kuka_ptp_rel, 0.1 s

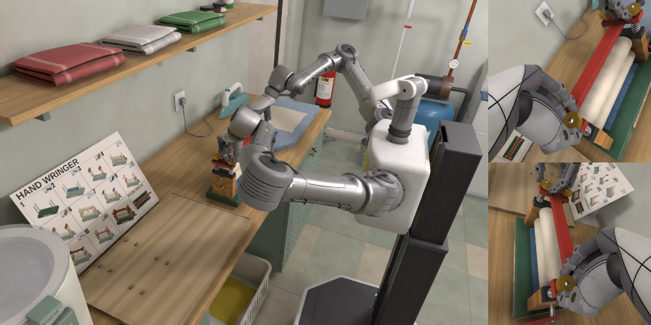R joints 105 77 -87 130 96 -48 26, 555 -144 1057, -1 -1 -100, 63 78 -2, 19, tips 16 33 134, 26 68 136, 6 67 135, -11 45 62. L joints 104 71 -86 130 82 -53 50, 573 107 1056, -1 1 -100, -78 62 1, 19, tips 16 -34 133, 26 -69 135, 6 -68 134, -11 -45 62. Torso joints 624. Base. Camera 164 1111 1747, 28 -79 -54, -93 -35 3

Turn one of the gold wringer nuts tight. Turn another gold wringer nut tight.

R: PTP_REL {A1 0.76, A2 -1.32, A3 -0.78, A4 1.79, A5 -6.05, A6 -5.42, A7 14.30}
R: GRIP(4.4)
L: PTP_REL {A1 -2.08, A2 -0.68, A3 3.43, A4 -3.60, A5 9.70, A6 -0.85, A7 -16.57}
L: GRIP(3.9)
L: SET_thumb({thumb_x -0.8, thumb_y -0.9, thumb_z 1.0})
L: SET_ring({ring_x -0.5, ring_y -1.0, ring_z -0.3})
